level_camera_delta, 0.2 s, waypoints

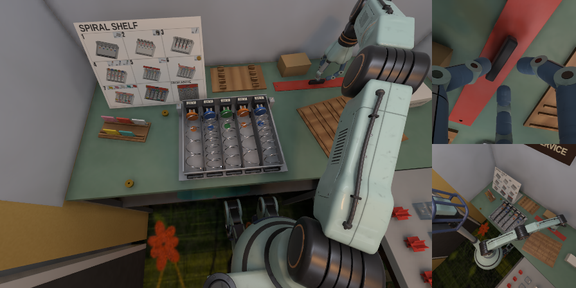R 467 546 589, 0 100 -1, 9 -1 -100, 34, tips 0 -25 146, 21 13 147, -22 12 146. Base. Camera 602, 0 90 43, 100 0 0

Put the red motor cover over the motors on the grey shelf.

R499519500501500501500t500500500i500500500m500500500
